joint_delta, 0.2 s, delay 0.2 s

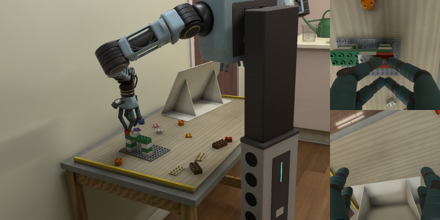R joints 70 82 -84 130 79 -82 -41, 352 -298 1048, 0 0 -100, 0 100 0, 112, tips 19 -66 131, 19 66 131, -19 66 131, -19 -66 131. L joints 44 65 -77 105 -118 68 57, 394 302 895, 1 1 -100, 97 23 1, 7, tips 19 11 131, 19 -12 131, -19 -6 128, -19 5 128. Torso joints 850. Base. Camera -916 1060 1465, 77 -55 -32, -60 -79 -7

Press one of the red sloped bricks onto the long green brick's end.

R500499500498501499499500 L495491497488495493499493t500488495i500519491m500510495r500491495 B500500500
